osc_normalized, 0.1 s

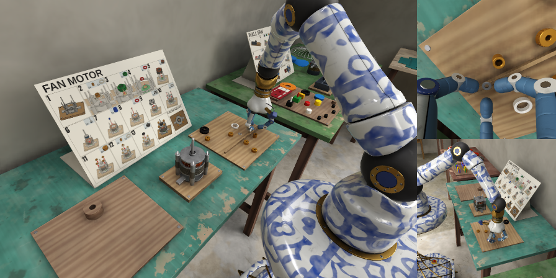R 509 -209 15, 0 0 -100, 76 65 0, 25, tips 0 -20 132, 18 10 132, -18 10 132. Base. Camera 65 449 542, 58 -54 -62, -63 -77 8

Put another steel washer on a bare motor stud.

[-0.002, 0.000, -0.013, 0.000, 0.000, 0.000, 0.66, 0.000, 0.000, 0.000, 0.000, 0.000, 0.000, 0.000, 0.000, 0.000, 0.000, 0.000, 0.000]
